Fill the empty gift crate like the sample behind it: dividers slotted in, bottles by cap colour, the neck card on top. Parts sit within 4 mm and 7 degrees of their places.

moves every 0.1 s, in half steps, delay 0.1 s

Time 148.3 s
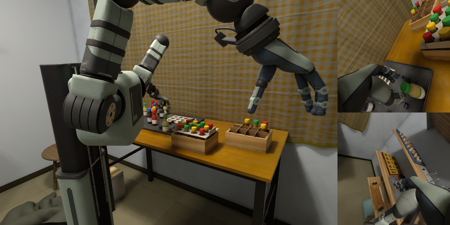C516 R550523334500600500600500492080t513490603i518589604m503590605r489590602e476459376 L486581551501600500413500450034t513484605i520437606m505437605r491466555e488482522

hold
L496498498
hold
hold
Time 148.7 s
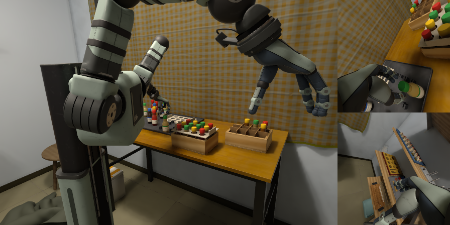C516 R550523334500600500600500492080t513490603i518589604m503590605r489590602e476459376 L486582551501600500413500450034t513484605i520437606m505437605r491466555e488482522

hold
hold
hold
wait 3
L501498497
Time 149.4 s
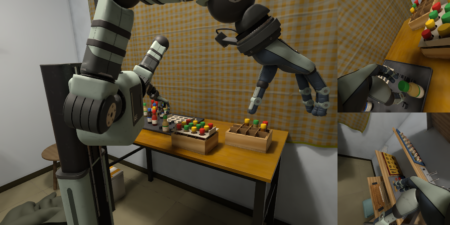C516 R550523334500600500600500492080t513490603i518589604m503590605r489590602e476459376 L486582551501600500413500450034t513484605i520437606m505437605r491466555e488482522

hold
hold
hold
L501510502
L506522506501500502500
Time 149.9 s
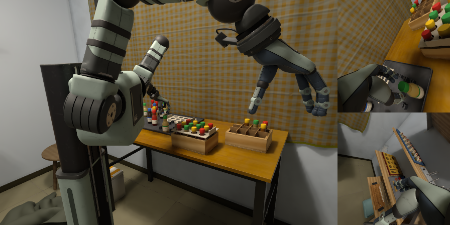C516 R550523334500600500600500492080t513490603i518589604m503590605r489590602e476459376 L487582551501600500413500450034t513484605i520437606m505437605r491466555e488483522

L505526504
L500524500t500498500i499503500m500502500
L498520497t500495500i499506500m500505500
L499516498t500495500i500506500m500505500
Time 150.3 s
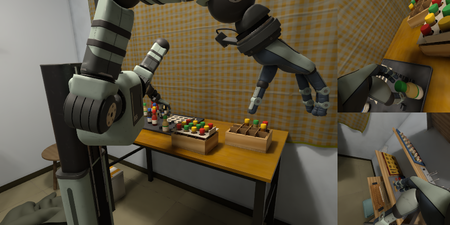C516 R550523334500600500600500492080t513490603i518589604m503590605r489590602e476459376 L488588552500600500413500450032t513483605i520439606m505438605r491466555e488486525

Lt500495500i500506500m500505500
L497502499t500495500i500506500m500505500
Lt500501500i500501500m500505500
hold
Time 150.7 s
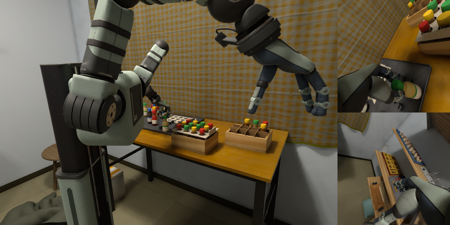C516 R550523334500600500600500492080t513490603i518589604m503590605r489590602e476459376 L488590552500600500413500450023t513479605i520445606m505444606r491466555e487487526

Lt500493499i499504499m500502499
Lt501487497i499507498m500503498r500500498
hold
Lm500504498r500500498
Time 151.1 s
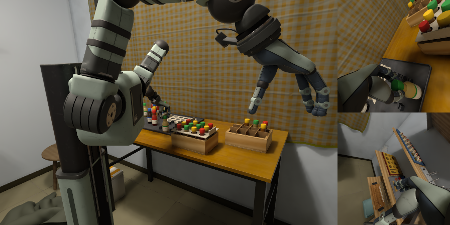C516 R550523334500600500600500492080t513490603i518589604m503590605r489590602e476459376 L488590552500600500413500450021t513479605i520445606m505445605r491466554e487487526

L499496498r500500498
L499492498r500500498
L499476498r500500498
L498456497
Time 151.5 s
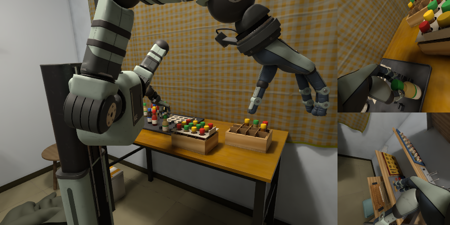C516 R550523334500600500600500492080t513490603i518589604m503590605r489590602e476459376 L488588552500600500413500450021t513479604i520445606m505445605r491466551e488485525

L505432493m500504499r500500498
L514412492t501488497i499507498r500500498
L530406485t501487497i499508498m500505498r500499498
L547412478500502500500t501486497i499509498m500506498r500499498
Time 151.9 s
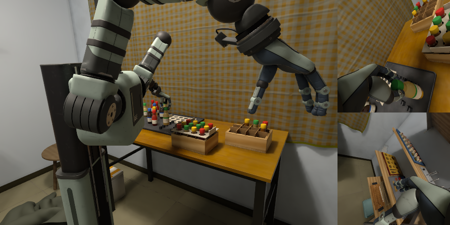C516 R550523334500600500600500492080t513490603i518589604m503590605r489590602e476459376 L492571550500600500413500450021t512478604i520445606m505445605r491466549e493475510

L564428470500506500500
L578444467500510500500r500499499
L587462464497512499500t502486496r500499499e551500420
L593474461499510498500
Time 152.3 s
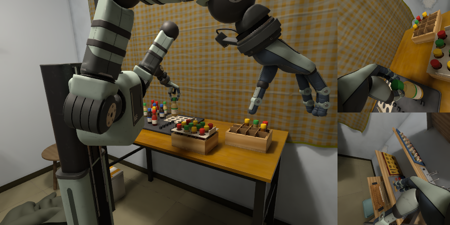C516 R550523334500600500600500492080t513490603i518589604m503590605r489590602e476459377 L509558543499600500410499456020t512478605i521446606m505445605r491464547e503471491

L596482459500510500500
L595486457500510500500
L593486458501510497500
L593486461501508497500
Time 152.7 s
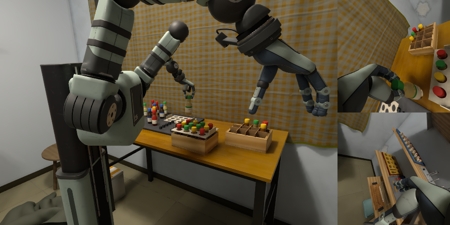C516 R550523334500600500600500492080t513490603i518589604m503590605r489590602e475459377 L531555534499600500407499463020t513478605i521446606m505445605r491464547e511474475

L594486460500508500500e529526442
L594486460500510500500e527528450
L596488459501510497500
L594488460501510497500
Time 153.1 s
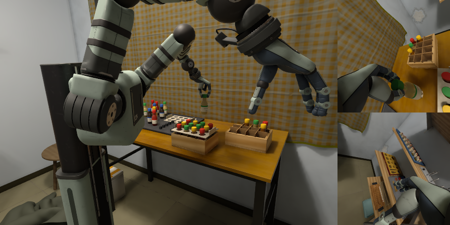C516 R550523334500600500600500492080t513490603i518589604m503590605r489590602e476459377 L553553525499600500405499469020t513478605i521446606m505445605r491464547e516479463

L594484460499510498500
L594484460500508500500
L594486460500508500500
L594486460501510497500e517524497
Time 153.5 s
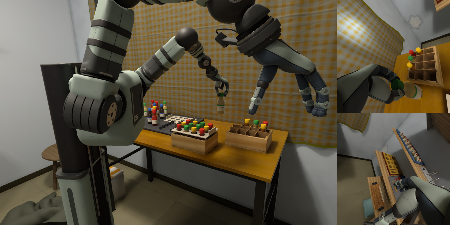C516 R550523334500600500600500492080t513490603i518589604m503590605r489590602e475459377 L574550516499600500403499476020t513478605i521446606m505445605r491464547e518483459

L594488460501510497500e519526505
L593490461499508498500e521524516
L576508468499506498500
L553530476501506497500
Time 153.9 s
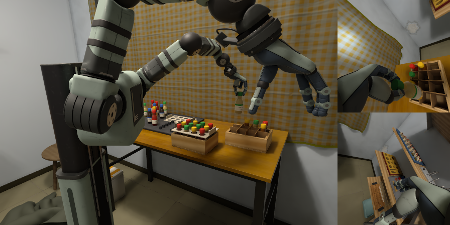C516 R550523334500600500600500492080t513490603i518589604m503590605r489590602e475459377 L594550508499600500402499482020t513478605i521446606m505445605r491464547e523488461

L530536488
L509532495
L497518499500500500500
L496504500
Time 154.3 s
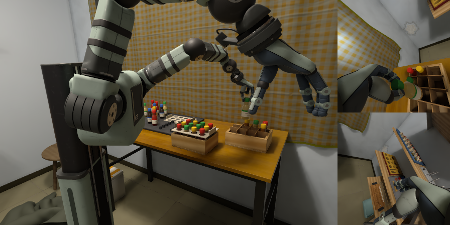C516 R550523334500600500600500492080t513490603i518589604m503590605r489590602e475459377 L599557506500600500401500484020t513478605i521446606m505445605r491464547e525493462

hold
hold
hold
hold
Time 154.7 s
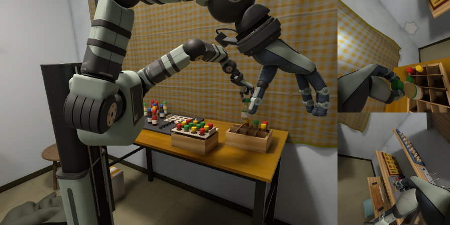C516 R550523334500600500600500492080t513490603i518589604m503590605r489590602e475459377 L599557506500600500401500484020t513478605i521446606m505445605r491464547e525493462

hold
L497516499497500499500
L497534499
L498544501
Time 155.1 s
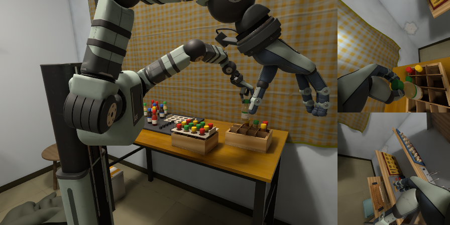C516 R550523334500600500600500492080t513490603i518589604m503590605r489590602e475459377 L599562506500600499401500484020t513478605i521446606m505445605r491464547e526494462

L499544498499500498500t503486497i498510497
L497540499
L497534499
L496530500
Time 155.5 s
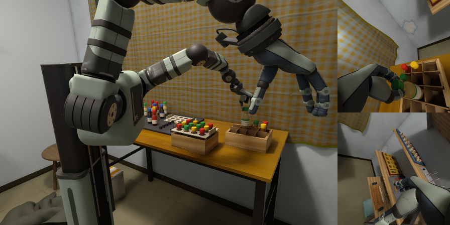C516 R550523334500600500600500492080t513490603i518589604m503590605r489590602e475459377 L599571506500600498401500484020t514479605i520446606m505446605r491464547e528499462

L497526499
L497516499
hold
hold
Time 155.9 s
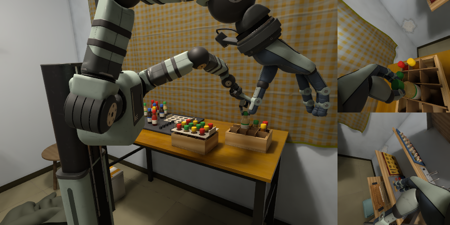C516 R550523334500600500600500492080t513490603i518589604m503590605r489590602e475459377 L599575506500600498401500484020t514479605i520446606m505446605r491464547e529501462

hold
Lt500486496m500505498
hold
L499500498
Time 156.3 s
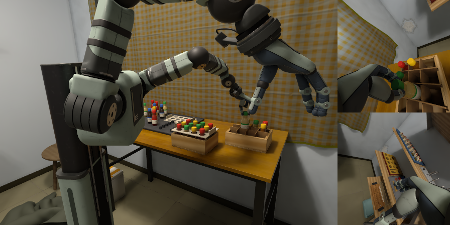C516 R550523334500600500600500492080t513490603i518589604m503590605r489590602e475459377 L599575506500600498401500484020t513479605i520446606m505446605r491464547e529501462

L498516497
L496534498
L497546499
L497550499e513536502
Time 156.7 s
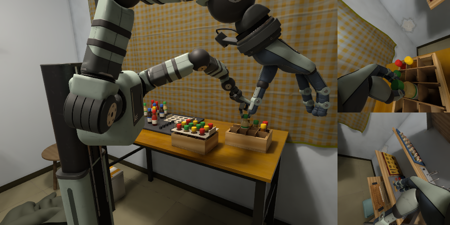C516 R550523334500600500600500492080t513490603i518589604m503590605r489590602e475459377 L599582506500600498401500484020t513479605i520446606m505446605r491464547e531504462

L497540499e511534498
L497526499t501489498i499507498m500503499
L497514499t500496499i500502499m500501499
Lt500501500i500499500m500499500
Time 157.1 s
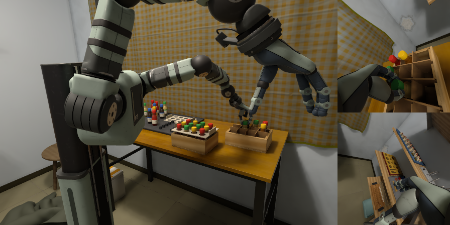C516 R550523334500600500600500492080t513490603i518589604m503590605r489590602e475459377 L599589506500600498401500484021t513479605i521446606m505445605r491464547e532509462

L497500499
Lt500501500i500499500m500499500
Lt500501500m500499500
Lt500503500i500497500m500497500
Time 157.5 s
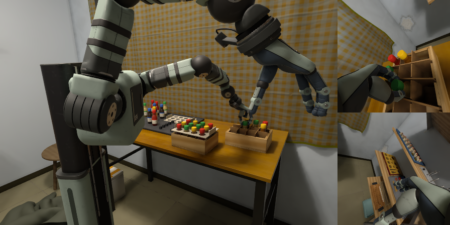C516 R550523334500600500600500492080t513490603i518589604m503590605r489590602e475459377 L599589506500600498401500484025t513481605i521444606m505444605r491464547e532509462

L497498499t500506500i499492500m500494500r500501502
Lt500504500r500501504
Lt500501500i499496500r500501504
Lr500501505
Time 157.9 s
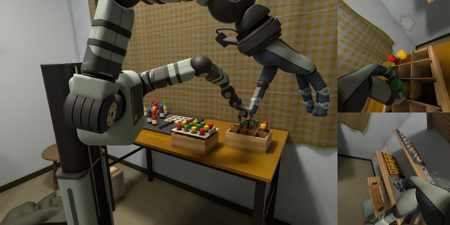C516 R550523334500600500600500492080t513490603i518589604m503590605r489590602e475459377 L599589506500600498401500484035t513485605i520436606m505438605r491465550e532509462

L497490499r500501504
L497474499r500501504
L497458502r500500502
L491446505i500501500
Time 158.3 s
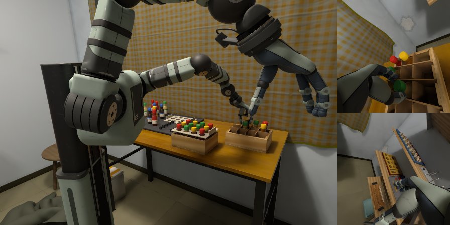C516 R550523334500600500600500492080t513490603i518589604m503590605r489590602e475459377 L599584506501600498401500484035t513484605i520437606m505438605r492466555e531506462

L472448516500496500500
L442460536501488502500
L423476551501482502500
L414490559500480500500
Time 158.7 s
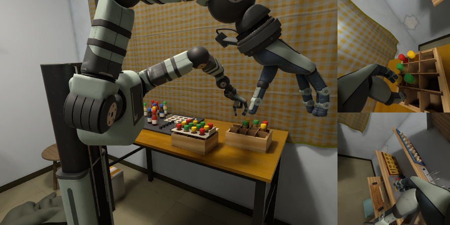C516 R550523334500600501600500492080t513490603i518589604m503590605r489590602e475459377 L588576513500600499403500476034t513484605i520437606m505438605r491466555e528499461

L409498559500482500500e496488514
L411500558500482500500e497490518
L414500559501482502500e497490527
L412500560501480502500e497490534
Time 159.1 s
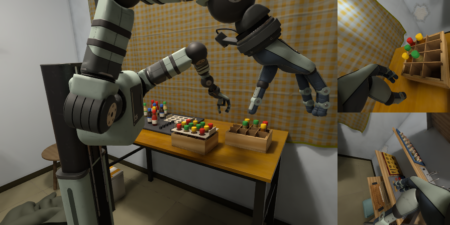C516 R550523334500600500600500492080t513490603i518589604m503590605r489590602e475459377 L569576526500600499407500462034t513484605i520437606m505438605r491466555e527495465

L411498558500480500500e497490539
L411500558498482501500e495490544
L411500558498482501500
L412500560500480500500
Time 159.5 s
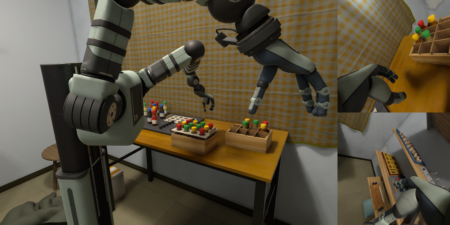C516 R550523334500600500600500492080t513490603i518589604m503590605r489590602e475459377 L549576540500600498414499449034t513484605i520437606m505438605r491466555e526492476

L412498560501480502500
L413498557501482502500
L412498555500482500500e483498563
L413500557500482500500
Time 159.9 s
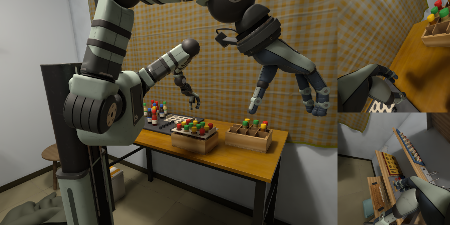C516 R550523334500600500600500492080t513490603i518589604m503590605r489590602e475459377 L530576553500600499423500437034t513484605i520437606m505438605r491466555e522490490

L413500557500480500500
L411498558500480500500
L411498558501482502500
L413498557501482502500
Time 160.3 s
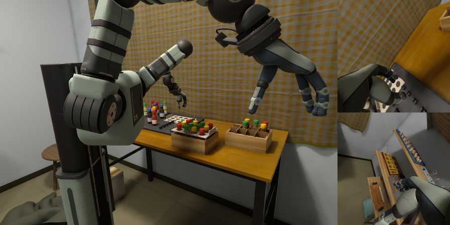C516 R550523334500600500600500492080t513490603i518589604m503590605r489590602e476459377 L511576566500600499432499426034t513484605i520437606m505438605r491466555e514490505

L413498557500480500500
L413500557502480499500
L413500557502482499500e460518555
L413498557500482500500
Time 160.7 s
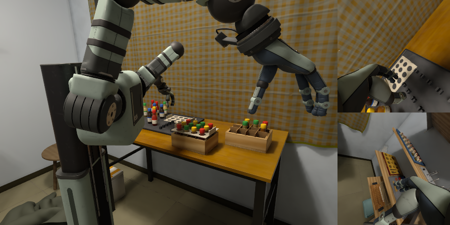C516 R550523334500600500600500492080t513490603i518589604m503590605r489590602e476459376 L491576579500600499444499417034t513484605i520437606m505438605r491466555e505492518

L413498557500480500500
L411498558503480501500
L411498558503480501500
L413498557500480500500
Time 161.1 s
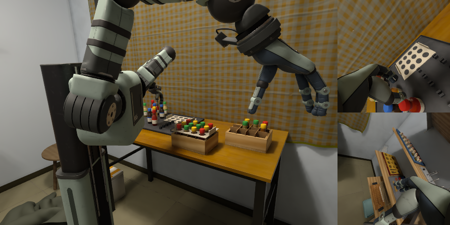C516 R550523334500600500600500492080t513490603i518589604m503590605r489590602e476459376 L472576593500600499457499410034t513484605i520437606m505438605r491466555e493496529

L413498557500482500500
L411498558502482499500
L411498558503480501500
L411498558503480501500
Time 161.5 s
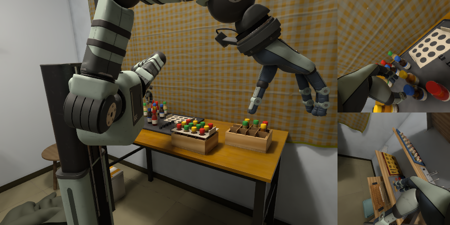C516 R550523334500600500600500492080t513490603i518589604m503590605r489590602e476459376 L453576606500600499471499404034t513484605i520437606m505438605r491466555e480503538

L411498558502480499500e437566534
L412496560503482501500e434590533
L425500555503486501500e434598522
L444506539502488499500
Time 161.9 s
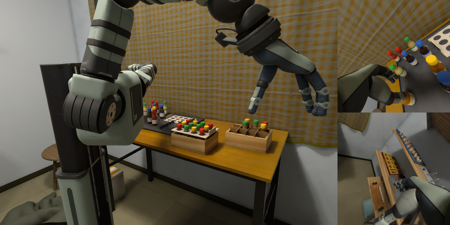C516 R550523334500600500600500492080t513490603i518589604m503590605r489590602e476459376 L435576619499600500484500401034t513484605i520437606m505438605r491466555e465521544

L451508528500488500500
L462510522502490499500
L478522510
L492524502
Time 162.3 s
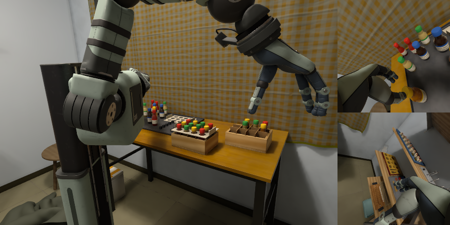C516 R550523334500600500600500492080t513490603i518589604m503590605r489590602e476459376 L427580624500600499490499400034t513484605i520437606m505438605r491466555e456529545

L500512500
hold
L499498498
hold
hold
